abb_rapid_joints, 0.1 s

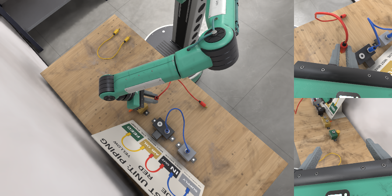R joints 54 39 -25 139 -110 82 -2, 479 -98 1181, 53 70 -48, 84 -37 39, 110. L joints 110 36 -127 82 -73 115 -5, 569 380 1011, -54 48 -69, 66 75 1, 15. Torso joints 621. Base. Camera 734 588 1797, -18 -28 -94, -72 69 -7
T_ROB_R: MoveAbsJ [54.3,38.8,-24.8,138.6,-109.8,81.9,-2.4], vmax, fine, tool0;
T_ROB_R: g_MoveTo 110.0;
T_ROB_L: MoveAbsJ [110.1,36.1,-126.8,82.0,-73.5,115.1,-4.7], vmax, fine, tool0;
T_ROB_L: g_MoveTo 15.0;
Set_torso [620.9];
Set_base [0.0,0.0,0.0];

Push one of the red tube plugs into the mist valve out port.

T_ROB_R: MoveAbsJ [54.3,38.8,-24.8,138.7,-109.8,81.9,-2.4], vmax, fine, tool0;
T_ROB_L: MoveAbsJ [110.1,33.9,-128.7,82.9,-78.4,114.9,-11.1], vmax, fine, tool0;
T_ROB_L: g_MoveTo 0.0;
